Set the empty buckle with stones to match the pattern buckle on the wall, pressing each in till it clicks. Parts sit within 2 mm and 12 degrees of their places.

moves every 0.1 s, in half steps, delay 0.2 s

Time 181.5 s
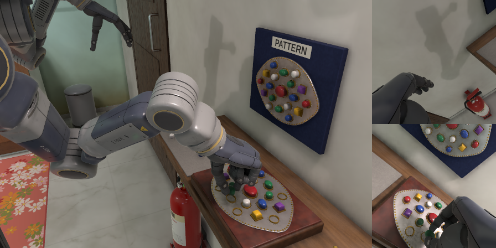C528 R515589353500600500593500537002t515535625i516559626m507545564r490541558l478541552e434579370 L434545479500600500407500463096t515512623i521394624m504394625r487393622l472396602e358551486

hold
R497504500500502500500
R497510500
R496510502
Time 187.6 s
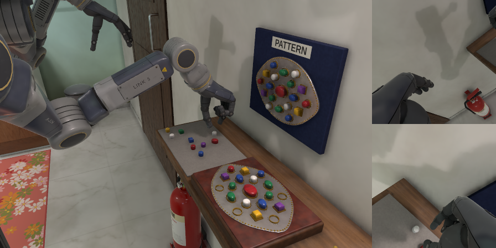C528 R514590424498600499587502549010t515529625i515564625m506544575r490540566l479539560e425567384 L434545479500600500407500463096t515512623i521394624m504394625r487393622l472396602e358551486

R497514500
hold
hold
R499512501
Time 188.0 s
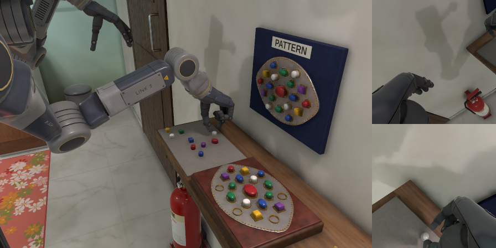C528 R514595427500600500585500552010t515529625i515564625m506544575r490540566l479539560e425569382 L434545479500600500407500464096t515512623i521394624m504394625r487393622l472396602e358551486

R499524501
R497522500
R497514500
R497508500
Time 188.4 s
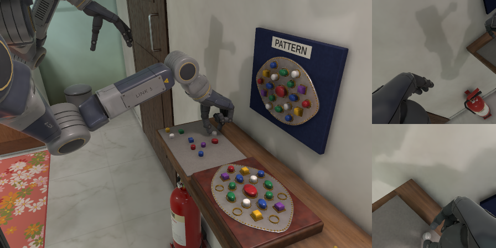C528 R514598427500600500585500552010t515529625i515564625m506544575r490540566l479539560e425570381 L434545479500600500407500463096t515512623i521394624m504394625r487393622l472396602e358551486

hold
Rt500501499
Rt500506499i500497500
hold
Rt500504500i500497500
